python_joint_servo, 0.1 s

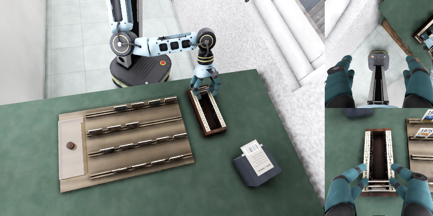R joints 28 36 -28 103 13 -95 156, 563 -328 77, 45 -35 -82, -65 -76 -3, 51, tips 19 -34 131, 19 33 131, -19 32 131, -19 -32 131. L joints 120 6 -99 64 -61 98 -32, 494 -4 336, 0 0 -100, 0 -100 0, 112, tips 19 66 131, 19 -66 131, -19 -66 131, -19 66 131. Torso joints 678. Base. Camera 556 -771 759, -14 38 -92, 84 54 10
right.servo_j([0.491, 0.628, -0.487, 1.791, 0.229, -1.652, 2.722])
right.gripper.move(0.051)
right.move_thumb(0.019, -0.034, 0.131)
right.move_index(0.019, 0.033, 0.131)
right.move_middle(-0.019, 0.032, 0.131)
right.move_ring(-0.019, -0.032, 0.131)
left.servo_j([2.095, 0.105, -1.735, 1.124, -1.058, 1.706, -0.561])
left.gripper.move(0.112)
left.move_thumb(0.019, 0.066, 0.131)
left.move_index(0.019, -0.066, 0.131)
left.move_middle(-0.019, -0.066, 0.131)
left.move_ring(-0.019, 0.066, 0.131)
torso.move(0.678)
base.move(0.000, 0.000, 0.000)

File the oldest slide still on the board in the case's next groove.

right.servo_j([0.502, 0.615, -0.509, 1.771, 0.211, -1.660, 2.717])
right.gripper.move(0.057)
right.move_thumb(0.019, -0.037, 0.131)
right.move_index(0.019, 0.037, 0.131)
right.move_middle(-0.019, 0.036, 0.131)
right.move_ring(-0.019, -0.034, 0.131)
left.servo_j([2.095, 0.106, -1.735, 1.125, -1.057, 1.706, -0.560])
